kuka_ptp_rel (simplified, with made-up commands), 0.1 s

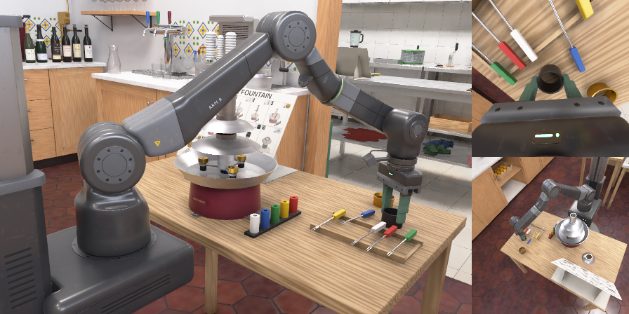R joints 26 64 51 0 65 6, 636 -352 792, 0 0 -100, 52 85 0, 50. Torso joints 399. Base. Camera -366 -697 1219, 72 63 -29, 67 -75 3

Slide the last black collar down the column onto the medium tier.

PTP_REL {A1 0.01, A2 -0.35, A3 0.21, A4 0.01, A5 0.17, A6 -0.01}
GRIP(40.0)
